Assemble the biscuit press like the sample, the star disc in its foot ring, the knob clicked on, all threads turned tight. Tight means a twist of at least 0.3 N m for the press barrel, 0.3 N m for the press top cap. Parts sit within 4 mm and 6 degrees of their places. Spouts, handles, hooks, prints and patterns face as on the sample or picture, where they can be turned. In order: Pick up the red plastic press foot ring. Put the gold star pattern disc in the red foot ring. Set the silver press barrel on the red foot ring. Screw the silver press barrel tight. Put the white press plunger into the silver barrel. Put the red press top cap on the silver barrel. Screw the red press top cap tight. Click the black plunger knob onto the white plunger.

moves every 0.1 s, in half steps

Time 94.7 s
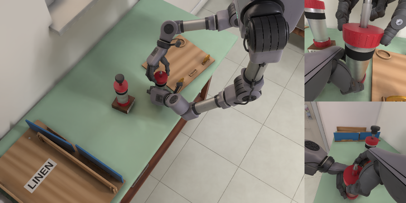C560 R507819469524586456412501453054t513512624i524581625m505582625r488543556l472540550e593769517 L507849469514576563598499479053t513487624i523421625m505418625r488457556l472460551e588770422

L499500498
hold
Rt510545487
R500500500500504500500t508535492i498483497m500481495
Rt502512499i499494500m500493499
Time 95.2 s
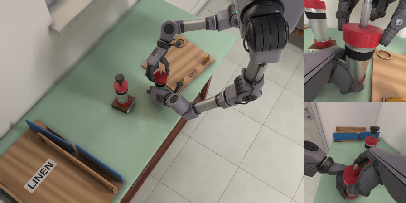C560 R507819469524587456412500453055t514512624i524581625m505582625r488543556l472540550e593769517 L507849469514576563598499480053t513487624i523421625m505418625r488457556l472460551e589770422

Rt499500500i500501500m500501500 Lt509452483
R498500501t499500500
Rt501500500i500501500
Rt501500500i500501500m500501500
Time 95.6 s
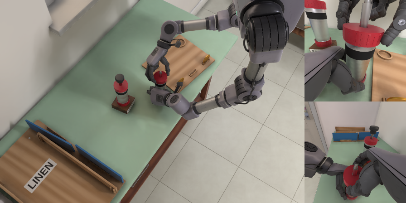C560 R506819469524586456411500454059t512509624i524583625m505584626r488543556l472540550e593769517 L507849469513576563598499481053t516487625i523421625m505418625r488457556l472460551e589770422

Rt501498500i500503500m500502500
Rt501494500i501506500m500506500r500499503l500499502
Rt502493500i501509500m500508500r500498506l501498505
Rt501496500i501506500m500505500r500498508l501498506
